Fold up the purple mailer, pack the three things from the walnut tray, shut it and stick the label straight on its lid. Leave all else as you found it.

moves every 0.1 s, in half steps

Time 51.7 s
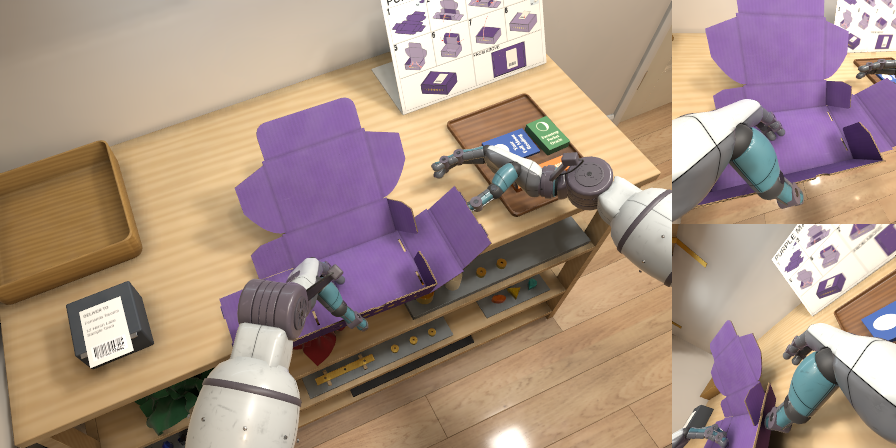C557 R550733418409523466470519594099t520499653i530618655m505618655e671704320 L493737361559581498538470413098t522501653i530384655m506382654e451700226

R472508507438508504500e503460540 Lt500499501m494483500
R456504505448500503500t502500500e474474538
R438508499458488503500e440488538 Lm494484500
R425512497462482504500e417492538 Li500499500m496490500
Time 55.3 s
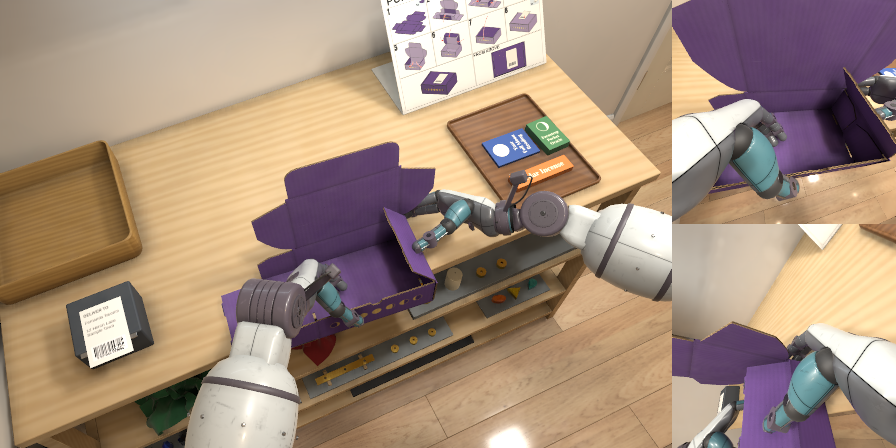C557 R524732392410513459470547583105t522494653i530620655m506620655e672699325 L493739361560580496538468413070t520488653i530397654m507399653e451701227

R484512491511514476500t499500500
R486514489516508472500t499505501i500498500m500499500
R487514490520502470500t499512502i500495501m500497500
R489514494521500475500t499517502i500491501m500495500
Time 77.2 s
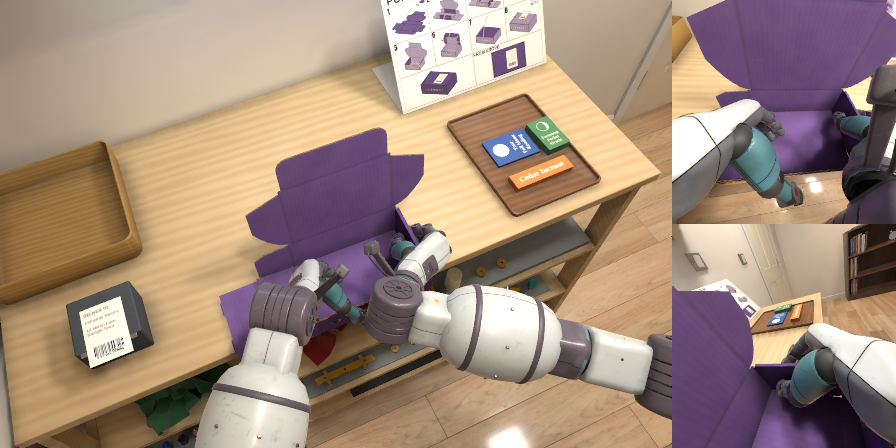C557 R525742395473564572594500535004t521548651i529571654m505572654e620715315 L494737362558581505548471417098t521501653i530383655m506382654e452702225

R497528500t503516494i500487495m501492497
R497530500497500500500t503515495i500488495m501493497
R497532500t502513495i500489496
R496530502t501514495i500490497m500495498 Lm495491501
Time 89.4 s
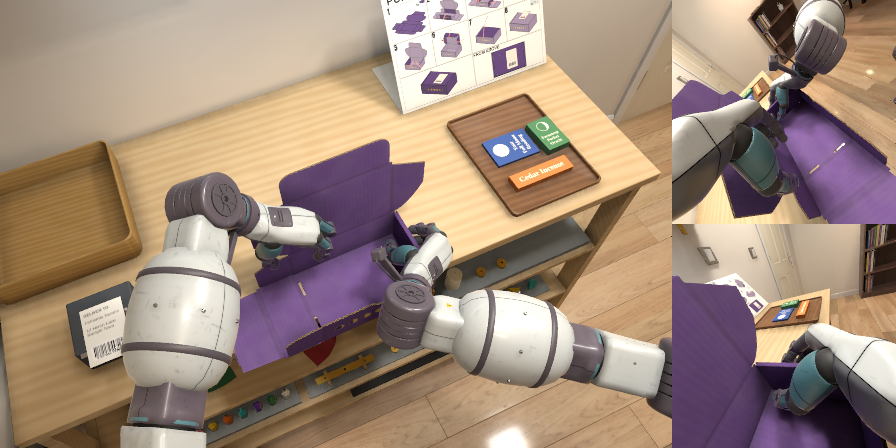C557 R525743394467564569590500544034t521531653i530585655m505585654e625716314 L472717374495599513404499472060t521482653i530402655m506402655e444676254

R501496498498500499500t500499500i499501500m500501500
R502472494488494496500t500497500i500503500m500503500
R504446488476488495500t500498500i500501500m500502500
R506428485472486494500t500496500i500504500m500504500e511480528
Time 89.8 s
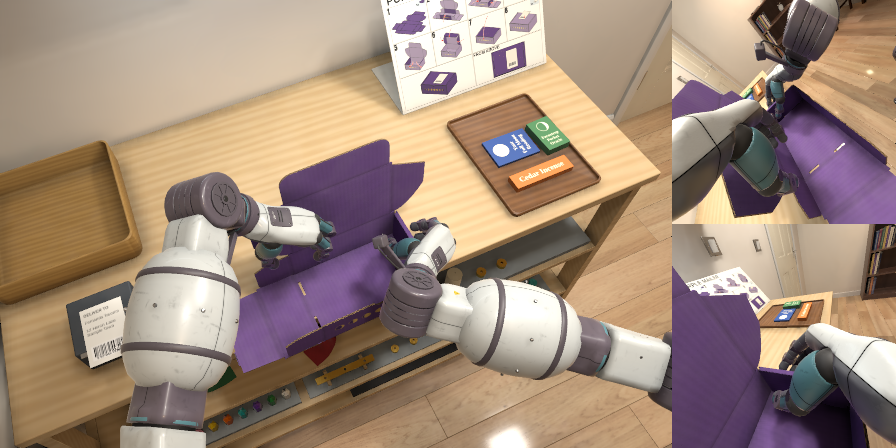C557 R525736392465572560588503548038t521529653i530587655m505587654e626715315 L472717374495599513404499472060t521482653i530402655m506402655e444676254

R510430483470486493500t500499500i500501500m500501500e507478530 L498502496500502500500
R512432484472486491500t500496500i500505500m500504500e503476530 L489504482505510496500
R509434482473482490500t500499500i500501500m500501500e503476530 L477506468509518494500
R490444473482460484500t500495500i500504500m500504500e517470535 L469508457512524494500
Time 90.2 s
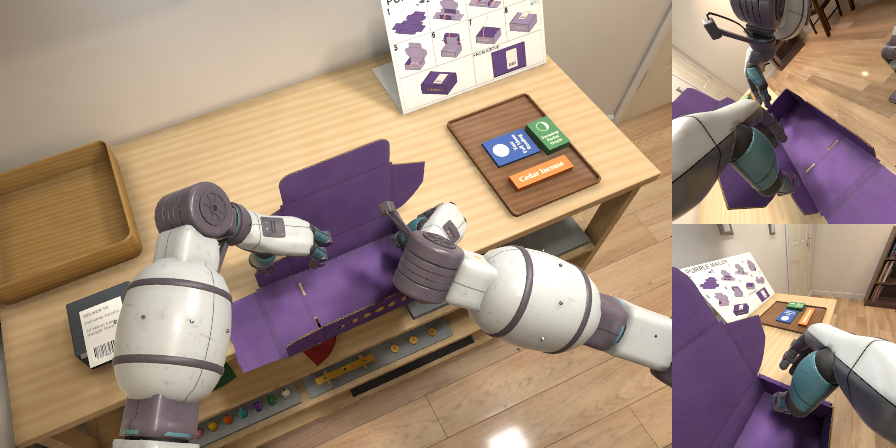C557 R527722387463584540582508557044t521526653i530591655m505590654e627711321 L469718370499598518402502481060t521482653i530402655m506402655e442677251

R469458465491438478500t500499500i500501500m500501500e532466541 L468510459512524491500
R452482467498426476500t500495500i500504500m500504500e533462542 L471518466512524491500
R445504474498422476500t500493500i500506500m500506500e530462540 L470526473510524493500
R451534486499422477500e539466531 L473534483510524493500
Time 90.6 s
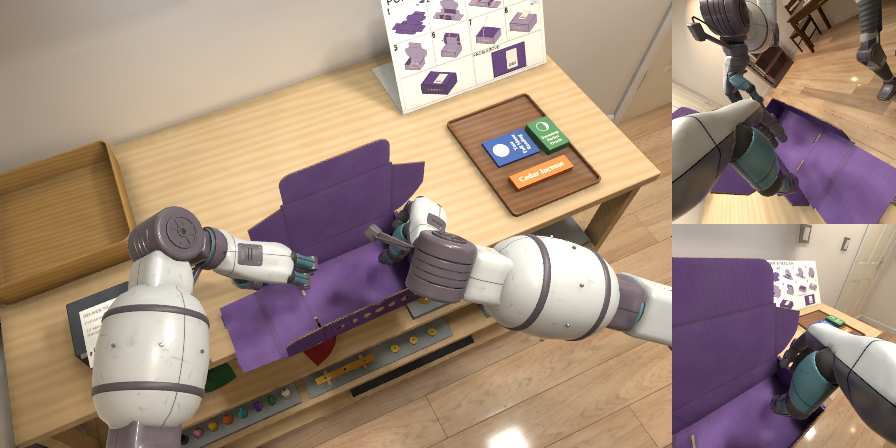C557 R517720380464591518543499590055t521520653i530596655m505596654e633703329 L463722363508596526400508499060t521482653i530402655m506402655e440679244

R466554495498422479500e551468528 L476536489510524493500
R482570501498422479500e558470526 L481540496510524493500
R491570506498420479500e554466528 L481538498510524493500
R494574505498422479500e545462526 L480538500512524494500
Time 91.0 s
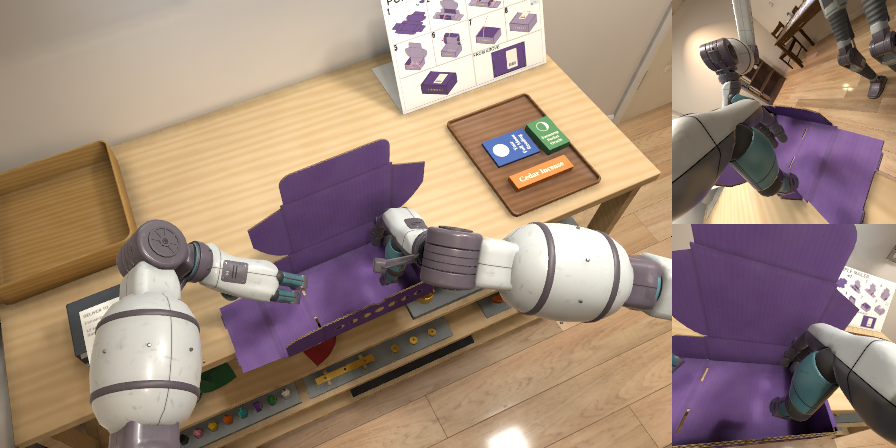C557 R514735379476597499488498599060t521518653i530598655m505598654e642696335 L459730363519593532402514517060t521482653i530402655m506402655e442681246

R494570505499428482500e531462525 L480536500511522496500
R496554502498452489500 L488524499505514496500
R502540501 L496510499
R506532495
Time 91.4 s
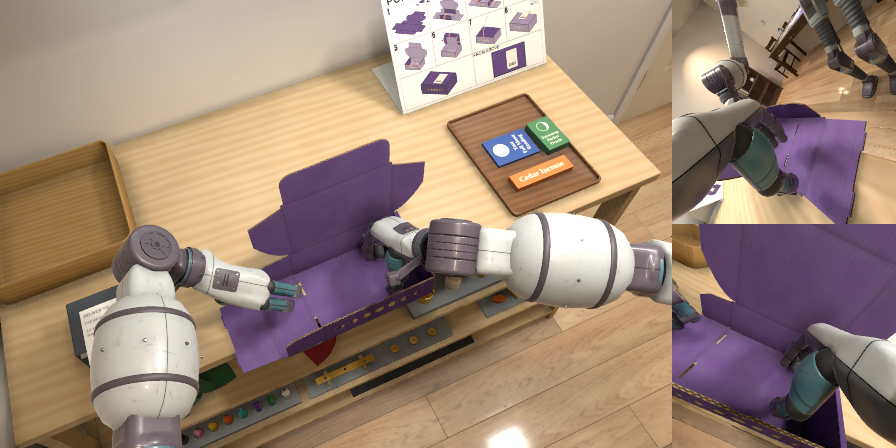C557 R513745379485599493460501592060t521518653i530598655m505598654e645692339 L457734363524591533405515526060t521482653i530402655m506402655e445681249

R512532491
R510528493
hold
hold
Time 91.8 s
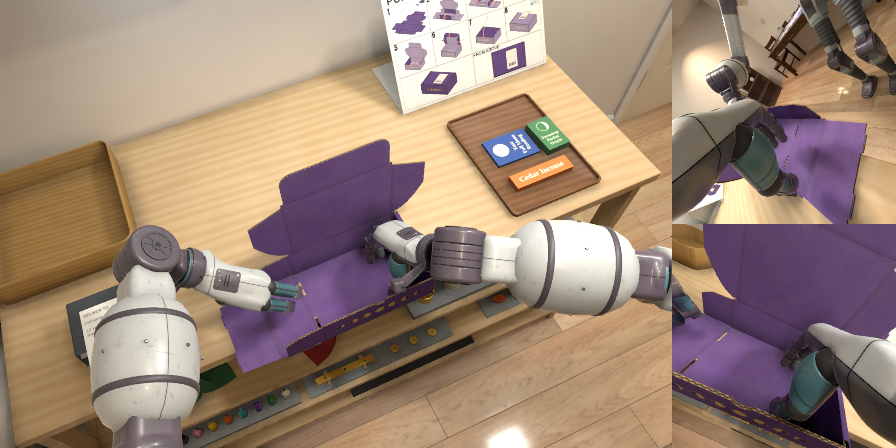C557 R514746378483598495460498592061t521518653i530598655m506601653e647693337 L458734362523591533405515526060t521482653i530402655m506402655e445681249

hold
Rm499496502
hold
Rm499495502 L499498504
L497496508
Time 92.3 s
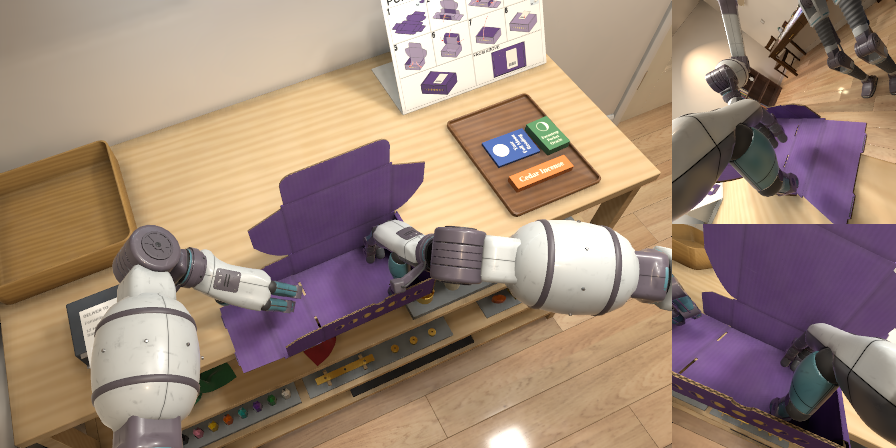C557 R514746379483599495460498592062t521517653i530598655m506600654e647693337 L458733362523591533405515526060t521482653i530402655m506402655e445681249

Rt500501500m499495502
Rm498495502
R505526496m498494502
R505526496
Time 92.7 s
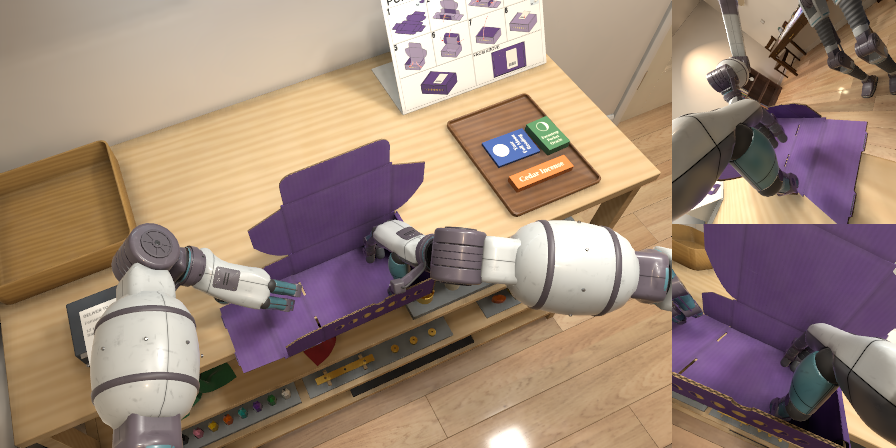C557 R514746379483599496460497592061t521517653i530598655m506600655e647693337 L457733363523591533405515526060t521482653i530402655m506402655e445681250

L498502506
L492516517500500503500
L486526532
Rm499494501 L477526551500498503500
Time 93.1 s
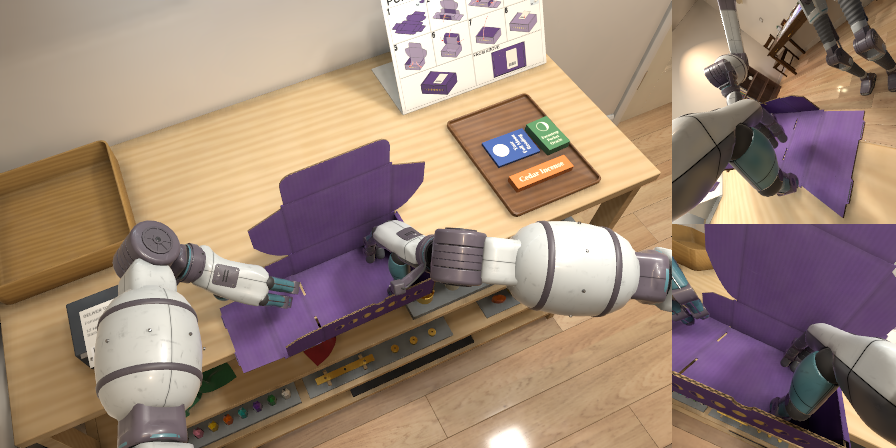C557 R514746379483599496460497592061t521518653i530598655m506600655e647693337 L455737367522591534404514526060t521482653i530402655m506402655e447681253

R507526498491502498500 L479518562500496503500
Rm499493501 L514508555503492502500
L550504537503484502500
L554504515508462503500e483544425
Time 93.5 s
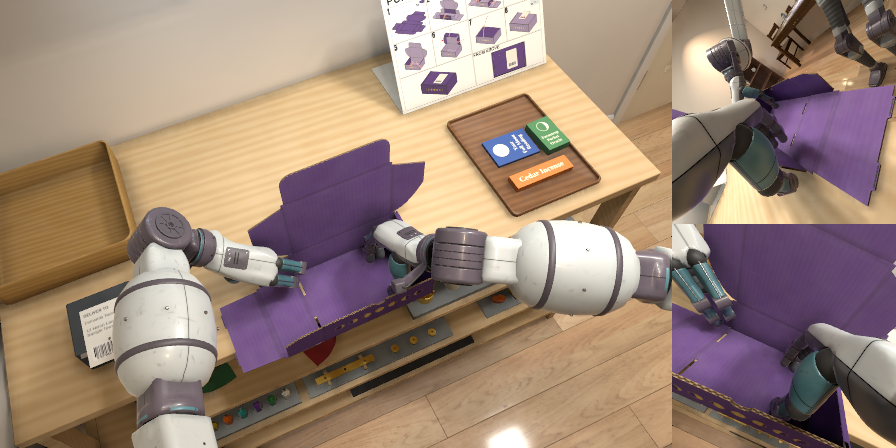C557 R514746379483598496460496591060t521518653i530598655m506599655e647693337 L460738377518591537402513518060t521482653i530402655m506402655e452681262

L538502499510440503500
Rm498494500 L528500483512430497500
L530496480513430490500
L535494479512434487500
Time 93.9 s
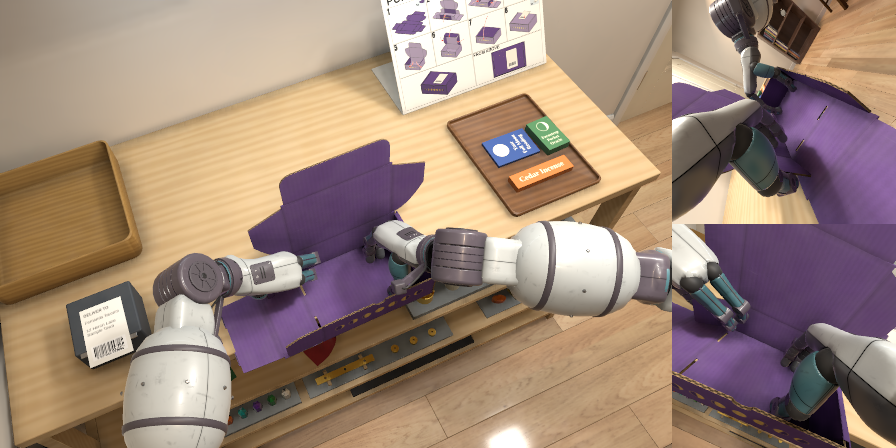C557 R514746379483598496460496591060t521518653i530598655m505599655e647693337 L465738374500589546406515471061t521483653i530402655m506402655e446691237

L544492481512442484500i500502500m500503500
L553492482514458478500t500494500i500503500
R505526496 L560492487515474476500t501486499i500508500m500505499
L558496499517488478500t502476496i500514498m500506498
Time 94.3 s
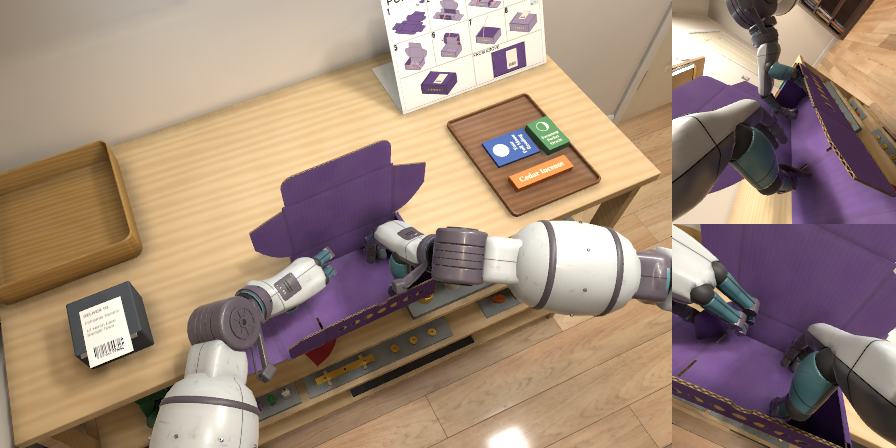C557 R514746378483598496460497592059t521518653i530598655m505596654e647693337 L474736371498585552419529450054t521479653i530405655m506405655e447698221

L556498512516498482500t502477496i500513498m500506498e527532487
L548502523514510485500t502481495i500511497m500505498e526526515
Rm500497501 L539502531510524490500t500495499i500502500m500501500e530520540
Rm500498501 L525506536510538490500t500497500i500504500m500506500e534516568
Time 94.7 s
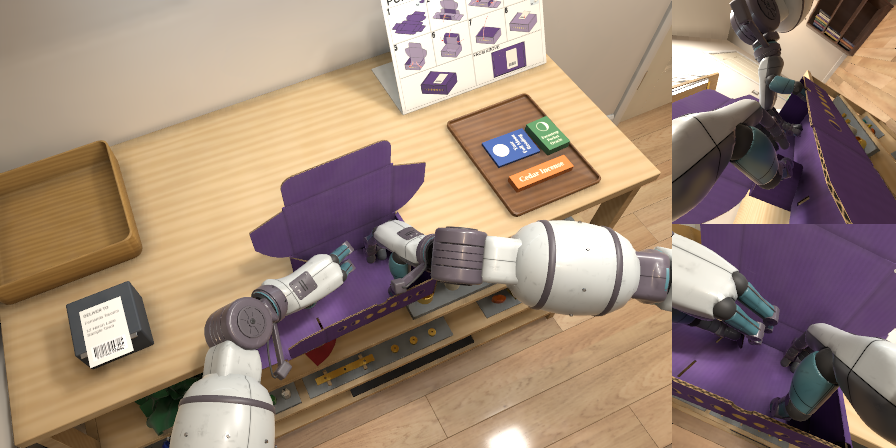C557 R514746379483598496460497592059t521518653i530598655m505596654e647693337 L485736375510580559419541458021t523457649i530419652m506411652e453703223

L514504538510546490500t498517504i500493502m500501502
L507504535508542493500t498520505i500494502
Rm500499502 L499496524501526496500t498521504i500493502
L484478491489496494500t498517502i500495501m500496501
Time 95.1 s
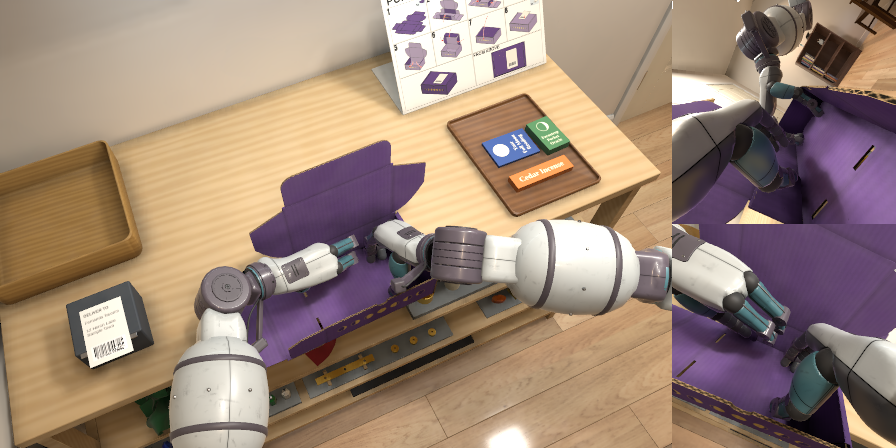C557 R514746379483598495460498592059t521517653i530598655m506596654e647693337 L487735381530576558414548482044t522476654i530412655m506412654e458703239

Rm500500502 L469458457479472492500t499508500i500499500m500499500
L460448436474460488500t499507499i500496500m500496500
Rm499501502 L462448434475456487500t500497499i500499500m500499500
Rm499501502 L467460433475456487500i500496500m500496500e441454399
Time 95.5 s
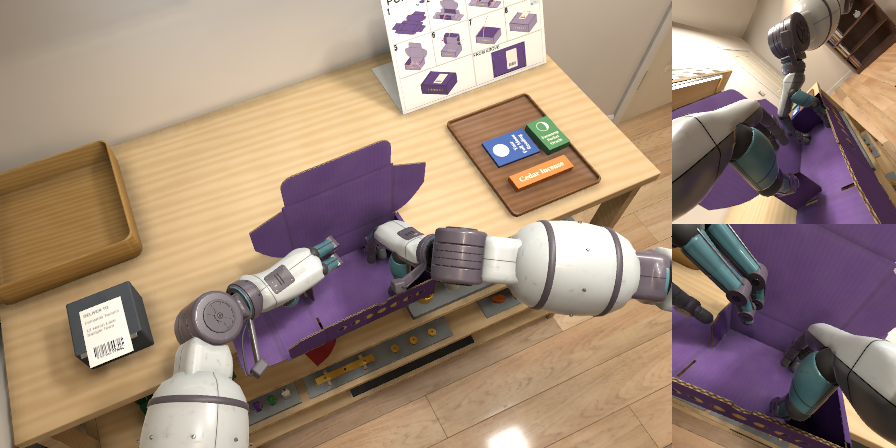C557 R514746379483598495460498592059t521518653i530598655m506597654e647693337 L480725368521584550428548450053t521483654i530409655m506409654e448699222

Rm499501502 L472468430475458487500i500496500m500496500e441446401
Rm500502503 L476476425477458488500t500501500i500493500m500493500
L482486420475458487500
Rm500503503 L488494419476458485500
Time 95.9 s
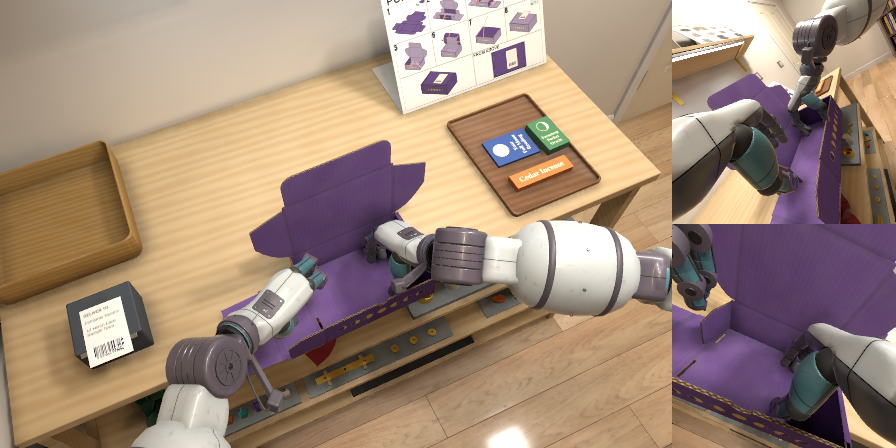C557 R514746379483598496460497592059t521518653i530598655m506597654e647693337 L475720352515590540451542423059t521482654i530403655m506402655e437687202

L493502425480462487500
L497506453486476492500
Rm499504503
hold
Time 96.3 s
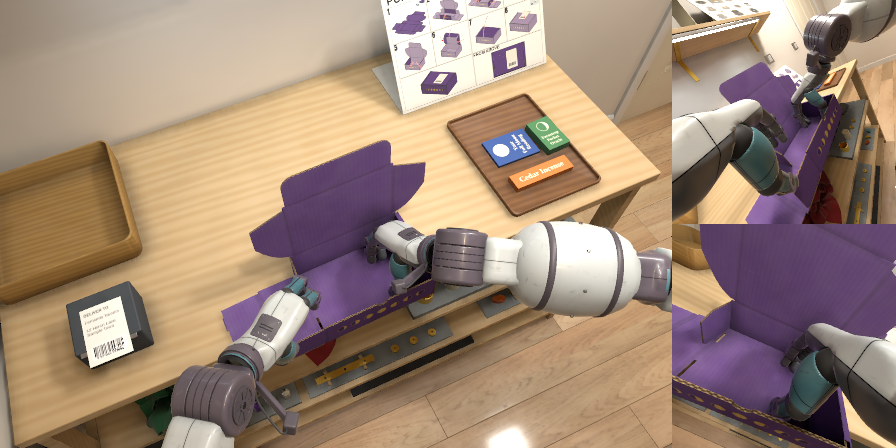C557 R514746378483598496461497592059t521518653i530598655m506597654e647693337 L475720343513593535465538414060t521482654i530402655m506402655e434681191

hold
hold
Rm499505502
L499506502
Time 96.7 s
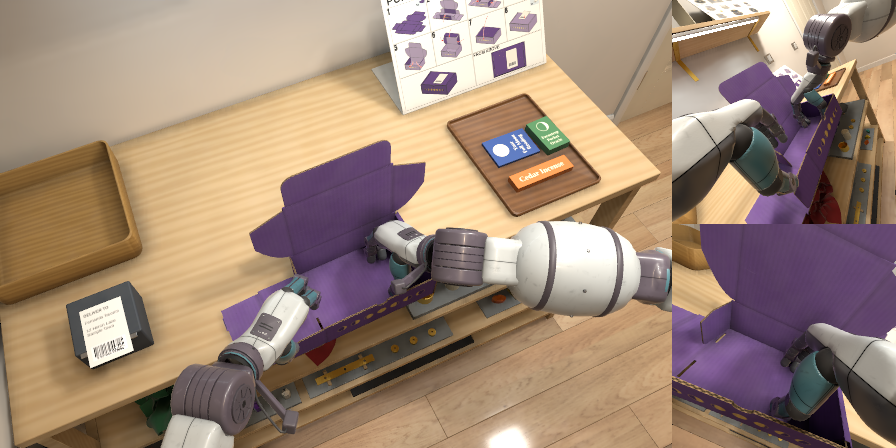C557 R514746378483598496461497592059t521518653i530598655m506597654e647693337 L475721343514593535465537414060t521482654i530402655m506402655e434681192

Rm499505502 L499508502
hold
Rm500505503
Rt500499500
Rm500506503
L500518503
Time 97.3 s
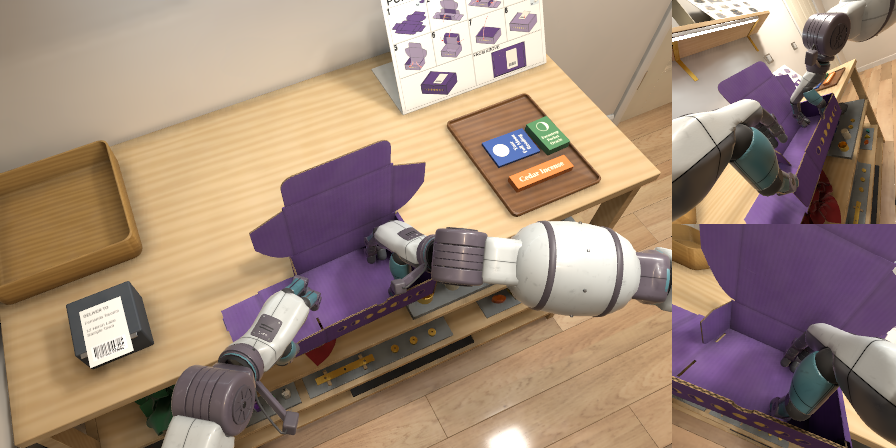C557 R514746378483598496461497592059t521518653i530598655m506597654e647693337 L475721343514593535465537414060t521482654i530402655m506402655e434682192

L502544501500502500500
L504568501498502499500
L502574501498502499500
Rm499507503 L505560504497514500500
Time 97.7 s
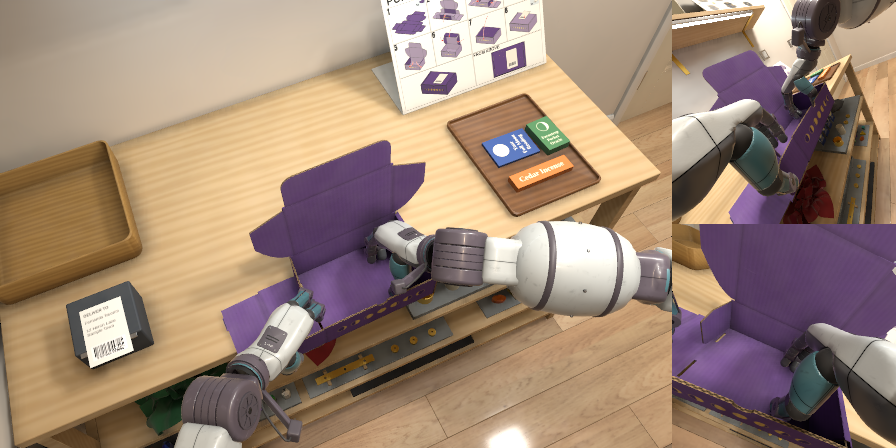C557 R514746378483598496461497592059t521518653i530598655m506598654e647693337 L476734342515593534463537415060t521482654i530402655m506402655e437685192

L504532508497532500500
L500506513497546500500
L500500513497552500500
L501500518497558500500
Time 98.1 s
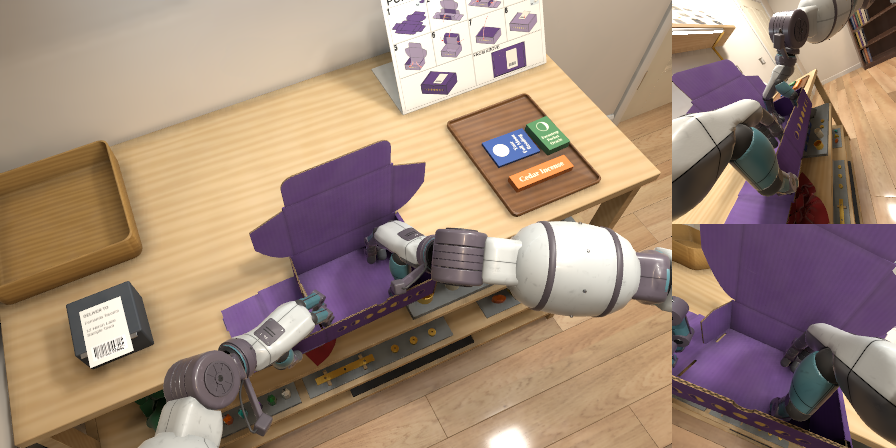C557 R514746378483599496461497592060t521517653i530598655m506598654e647693337 L477736344523594527437535431060t521482654i530402655m506402655e437687201

L498502526497566500500
L498500536498572499500t500497500i500502500m500502500
L499500544498572496500t500494500i500503500
Rm500507503 L506500552498564496500t501485498i500508499m500504499
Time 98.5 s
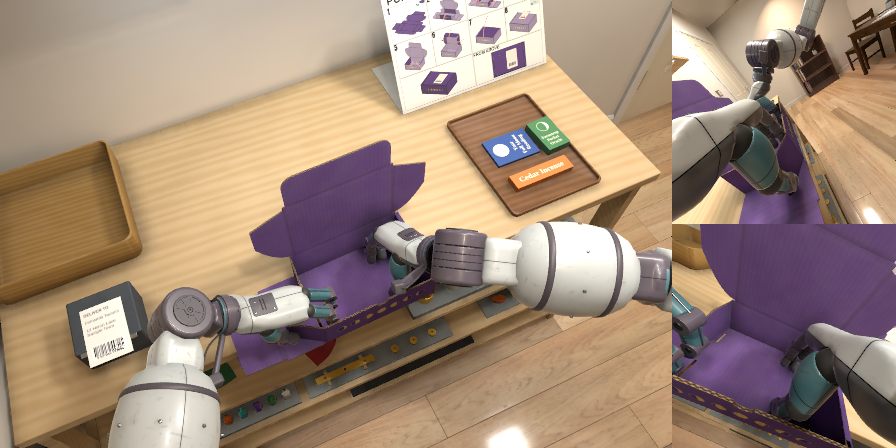C557 R514746378483599496461497592060t521517653i530598655m506598654e647693337 L477736350534593513412537469056t522480654i530404655m506403655e442690225

Rt500501500 L517498555498546496500t501475495i500514497m500507498
L531498553499528494500t501476495i500513497m500507498
L541500545498510493500t501480495i500511498m500506499
L547502537499496492500t500494499i500503500m500502500e521510525
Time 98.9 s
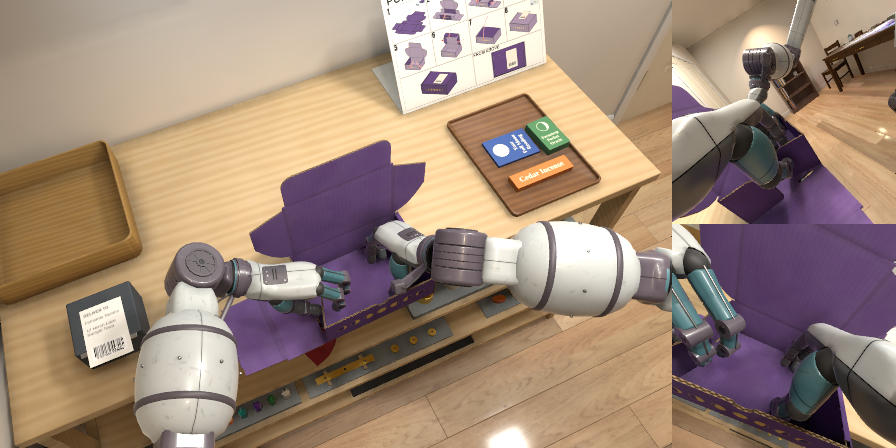C557 R514746378483598496461497592060t521518653i530598655m506598654e647693337 L484735359541591507410541483020t524455649i530419652m506411653e449690246

L549504524502478491500t500494499i500506500m500507500
Rm499508503 L549506511503462492500t497520505i500492503m500501502
L546508499502446494500t497523505m500500502
Rm499509504 L540504493502440497500t498525504
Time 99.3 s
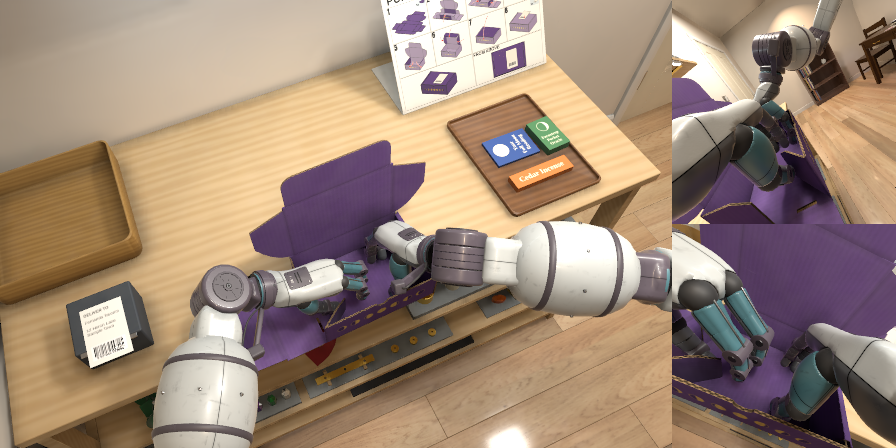C557 R514746378483598496461497592060t521518653i530598655m506598654e647693337 L494736362541589520421545459039t520472653i530413655m506413654e450696236

L534502488504450498500t500516501
L525502486504466498500e491510428
L510502493502482497500t501503501e494502461
Lt502499501e498502483
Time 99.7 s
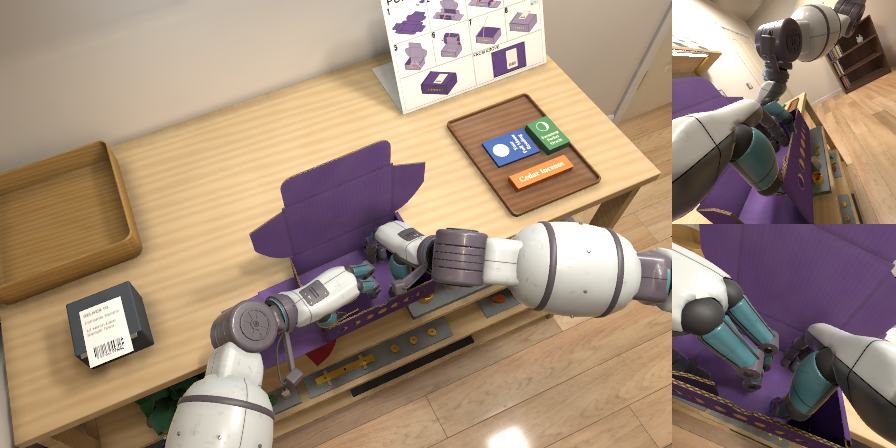C557 R514746378483598496461497592059t521518653i530598655m506598655e647693337 L498735360536589529431546444051t519484654i530412655m506412655e448698222

Lt502495500
Rm500509503 Lt503493500
L489490504505502504500t502494499i500503500m500502500
L460458513514506515500t501491499
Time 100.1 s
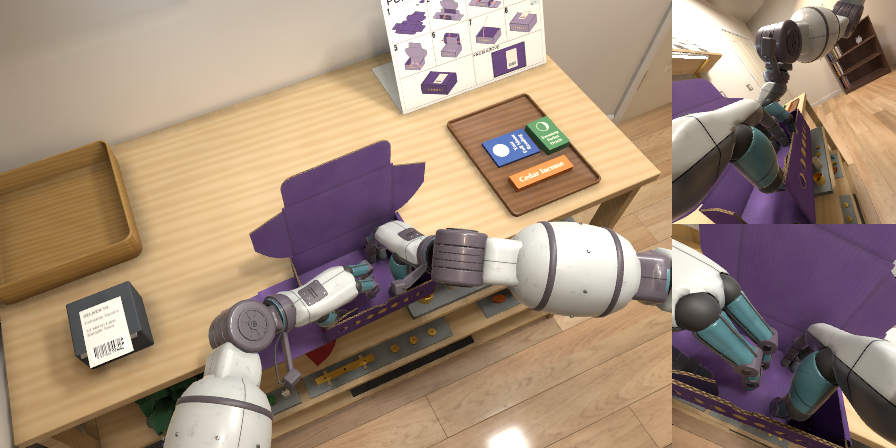C557 R514746378483598496461497592059t521518653i530598655m506598655e647694337 L497734360535588531430547447043t521477654i530413655m506413655e448698222

Rm500510502 L428438509523510527500t501492499i500505500m500505500
L408448484526510532500
Rm499510502 L405476454525512531500t500495500i500505500m500505500e460462436
L405492437525512531500t500496500e465464419
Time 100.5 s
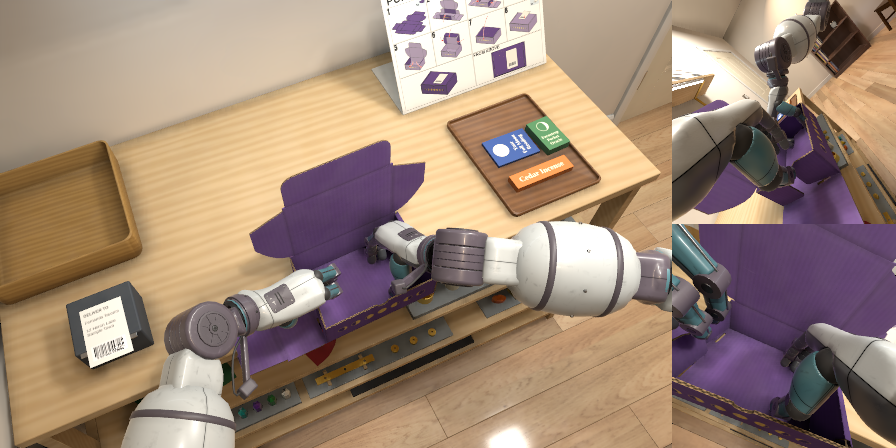C557 R514746378483598496461497592059t521518653i530598655m506598654e647694337 L478724355518587545416538461031t521469653i530418655m506418655e441691215

L415504430526512529500t500496500i500505500m500505500e472470410
Rt500499500 L438524416526512529500t500496500
L462544407525512531500t500496500i500505500m500505500
L486558405525514531500t500495500
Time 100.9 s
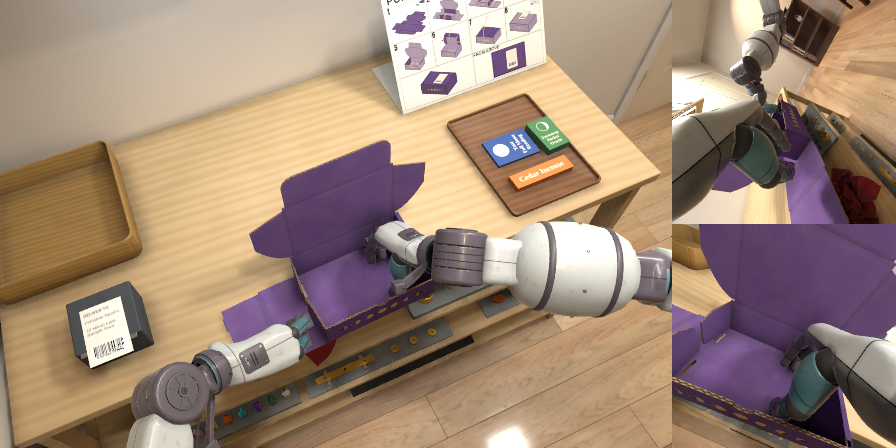C557 R514746378483598496461497592060t521518653i530598655m506599654e647694337 L466729338504580560407525474021t522465653i530423655m506423655e436686193

L499574414525514531500t500495500
L500596440525512531500t500495500
Rm500509504 L493612470525512531500t500497499i500503499m500502499e536536455
L489622494525512531500t500498500i501500500m500500499e548556483
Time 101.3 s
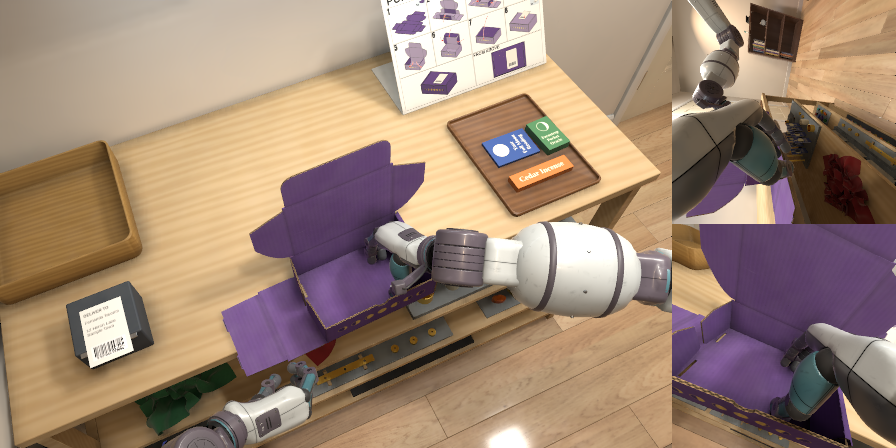C557 R514746378483598496461497592060t521518653i530598655m506599654e647694337 L465748327494567574401507486013t522459653i530426654m506425654e441689177

L484608515523510527500i500499500m499500500e545558506
L475566534511506516500m500499500e529544529
L464524548i500499500e510526547
L460506557499500502500e501514556
